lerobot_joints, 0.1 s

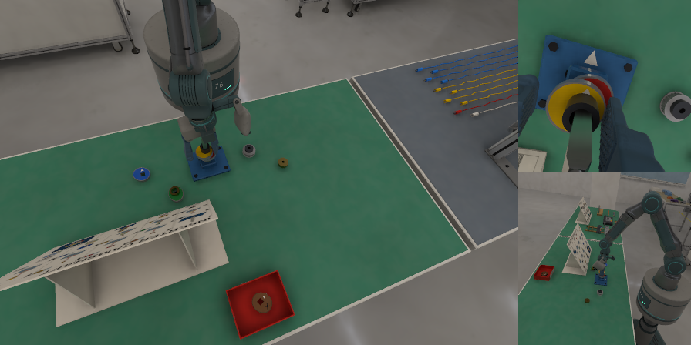R joints 30 31 120 10 31 -21, 434 -207 84, 2 9 -100, 31 95 10, 61. Torso joints 204. Base. Camera 828 -401 746, -33 34 -88, 62 78 7
{"j1.pos": 30.0, "j2.pos": 30.5, "j3.pos": 120.3, "j4.pos": 10.4, "j5.pos": 31.1, "j6.pos": -20.9, "grip.pos": 67, "t1.pos": 204.1, "forward.pos": 0.0, "left.pos": 0.0, "turn_left.pos": 0.0}

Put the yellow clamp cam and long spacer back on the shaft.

{"j1.pos": 29.6, "j2.pos": 27.9, "j3.pos": 120.2, "j4.pos": 9.7, "j5.pos": 33.8, "j6.pos": -19.7, "grip.pos": 67, "t1.pos": 204.2, "forward.pos": 0.2, "left.pos": 0.0, "turn_left.pos": 0.0}
